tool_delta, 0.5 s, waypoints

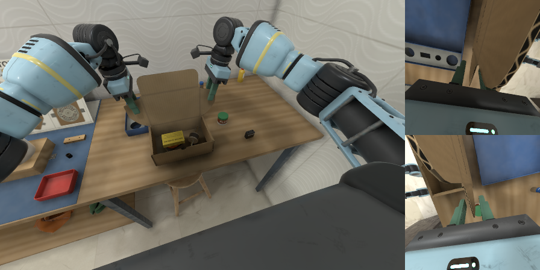R 26 330 489, -24 97 -7, -28 0 96, 30. L -237 328 409, 10 99 3, 28 0 -96, 30. Base. Camera 1327, 0 76 65, 100 0 0

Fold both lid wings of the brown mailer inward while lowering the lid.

R500500500500499500470 L500500500500500500470 B500500500
